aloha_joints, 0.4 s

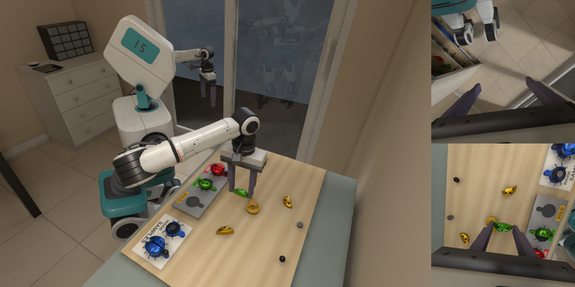R joints 34 130 -20 106 -54 99 143, 252 -501 98, 1 -1 -100, -61 79 -1, 55. L joints 126 40 -99 93 -62 103 -126, 440 200 89, 0 0 -100, 0 100 0, 128. Torso joints 102. Base. Camera -49 -956 672, 34 74 -58, 91 -42 -1
[2.203, 0.695, -1.735, 1.618, -1.074, 1.793, -2.203, 1.00, 0.602, 2.266, -0.344, 1.853, -0.937, 1.726, 2.489, 0.43, 0.102, 0.000, 0.000, 0.000]

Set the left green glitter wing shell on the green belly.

[2.202, 0.697, -1.736, 1.621, -1.075, 1.790, -2.202, 1.00, 0.716, 2.394, -0.242, 2.182, -0.724, 1.677, 2.772, 0.35, 0.103, 0.000, 0.000, 0.000]
